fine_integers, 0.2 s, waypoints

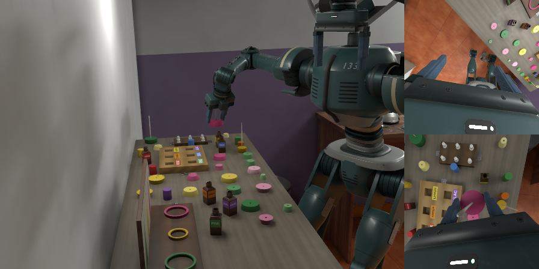R 236 -483 150, -9 -46 -88, -98 17 1, 55. L 394 222 435, 0 0 -100, 0 -100 0, 110. Base. Camera 1229 851 554, -55 -79 -27, -82 58 -4
23564,-48322,14967,17537,-20855,4257,5472,39431,22231,43492,31405,-7,35,11000,0,0,0

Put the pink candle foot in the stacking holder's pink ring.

27834,-44648,14267,19063,-19699,4648,5137,39431,22232,43457,31416,4,4,11000,-15,5,0
